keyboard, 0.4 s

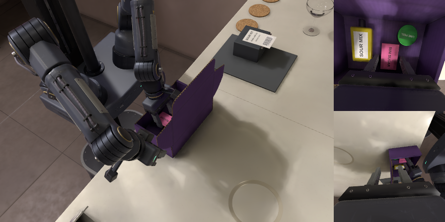R -111 757 450, 29 85 45, -79 -5 61, 50. L -94 909 664, 16 98 -13, -61 0 -79, 61. Base. Camera 940, -8 79 61, 100 10 0

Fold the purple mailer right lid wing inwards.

L> d15 r82 w10 q4 j2 x11
